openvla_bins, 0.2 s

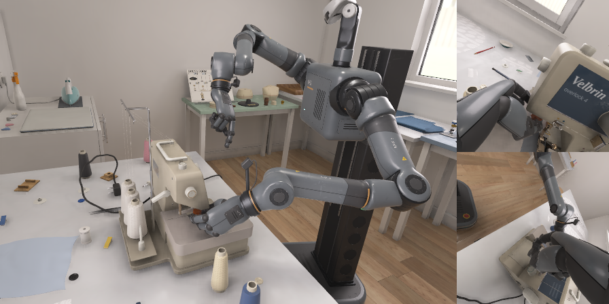R -44 -63 960, -47 79 40, 50 61 -61, 0, tips 35 77 95, 30 110 121, 6 40 65, -13 38 60. L -78 167 766, -65 21 74, 59 -48 65, 8, tips 17 -27 123, 25 -58 124, 6 -45 63, -14 -43 56. Base. Camera 1312, 6 -92 -38

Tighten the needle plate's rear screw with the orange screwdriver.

128 128 128 128 128 128 0 128 128 128 128 128 128 128 128 128 128 128 128 128 128 128 128 131 129 0 128 128 128 128 128 128 128 128 128 128 128 128 128 128 128
